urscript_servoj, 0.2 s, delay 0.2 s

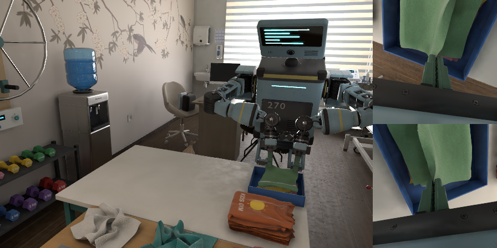R joints 97 23 -96 107 58 -78 -1, 467 -39 895, 31 7 -95, 95 -1 31, 3. L joints 101 27 -102 110 60 -74 0, 470 72 894, 31 -5 -95, -95 -2 -31, 2. Torso joints 467. Base. Camera 1666 1 1420, -90 -34 -28, -36 93 2
servoj([1.6895, 0.4001, -1.6825, 1.8726, 1.0153, -1.3624, -0.0197]) # right
rq_move(249) # right
servoj([1.7641, 0.4748, -1.7736, 1.9182, 1.0416, -1.2953, -0.0042]) # left
rq_move(251) # left
set_torso([0.467])
set_base([0.000, 0.000, 0.0000])

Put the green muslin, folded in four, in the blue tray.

servoj([1.6380, 0.4008, -1.7469, 1.9112, 0.9049, -1.3326, 0.0602]) # right
rq_move(255) # right
servoj([1.6963, 0.4687, -1.8206, 1.9509, 0.9166, -1.2849, 0.0761]) # left
rq_move(255) # left
